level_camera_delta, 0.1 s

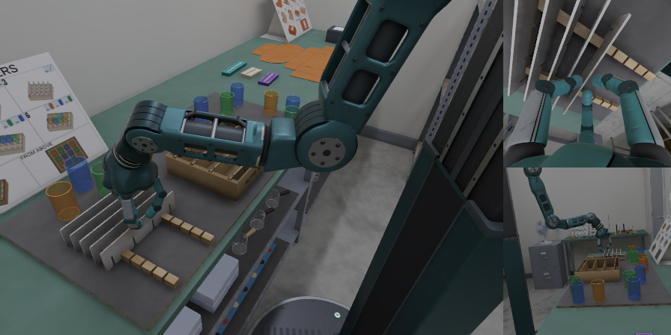R -204 491 466, 0 100 0, 88 0 -47, 19, tips 0 -18 152, 15 9 152, -16 9 152. Base. Camera 569, 3 61 79, 100 -5 0

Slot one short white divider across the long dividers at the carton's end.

R500511500500500500497t500503500i498499500m502499500
